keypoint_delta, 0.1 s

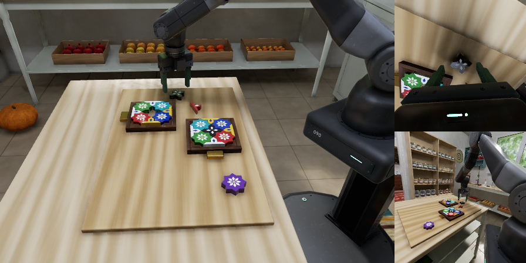R -68 509 948, 0 100 0, 87 0 50, 78. Base. Camera 566, 1 60 80, 100 -1 0

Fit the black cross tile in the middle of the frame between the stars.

R500502499 B500500500
